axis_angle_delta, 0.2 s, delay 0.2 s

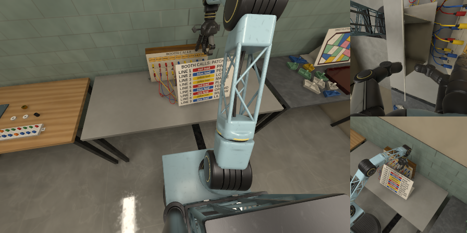R 740 -118 307, -35 -1 -94, 94 5 -35, 27, tips 0 -27 158, 30 122 160, 0 23 160, -30 121 160. Base. Camera 8 193 782, 52 -8 -85, -14 -99 0

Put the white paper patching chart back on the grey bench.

position: -1.7 0.0 4.5; rotation: -0.09 -0.26 -0.96 0.4; gripper: 2.6; thumb: 0.0 0.1 0.0; index: 0.0 0.4 -0.4; middle: 0.0 0.0 0.0; ring: 0.0 0.3 -0.3
base: 0.0 0.0 0.0
